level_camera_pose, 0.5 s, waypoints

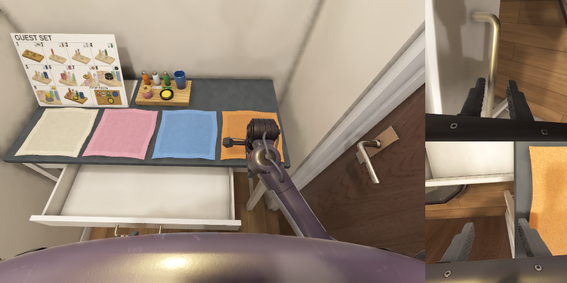R 130 622 295, 0 100 0, 0 0 100, 59. L -274 765 78, 1 82 57, -2 57 -82, 29. Base. Head 0 57. Camera 1488, 0 84 54, 100 0 0
R533655324500600500500500600059 L431691270501582557498557418029 B500500500 E500500

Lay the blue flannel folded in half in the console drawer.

R533656324 L431691270501582557498557418030
